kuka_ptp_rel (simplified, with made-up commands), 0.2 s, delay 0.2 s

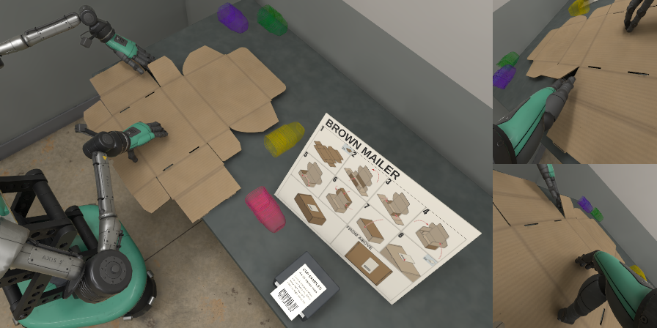R joints 38 39 -66 118 10 -67 53, 444 -39 833, 15 0 -99, 93 34 14, 96, tips 15 -9 122, 21 106 124, 4 106 125, -13 107 122, -28 104 102. L joints 39 37 -26 74 68 -72 -31, 554 264 828, -16 -4 -99, -74 66 9, 29, tips 56 -104 74, 28 -142 98, 4 -153 102, -18 -145 98, -39 -121 88. Torso joints 280. Base. Camera 304 -692 1794, 32 37 -87, 78 -62 2

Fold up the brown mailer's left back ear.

R: PTP_REL {A1 2.54, A2 -0.83, A3 0.11, A4 -2.19, A5 6.41, A6 -1.51, A7 -1.81}
R: GRIP(95.8)
L: PTP_REL {A1 0.14, A2 -0.05, A3 -0.01, A4 -0.16, A5 0.02, A6 -0.06, A7 -0.06}
L: GRIP(29.6)
L: SET_index({index_x -0.1, index_y -1.1, index_z -1.2})
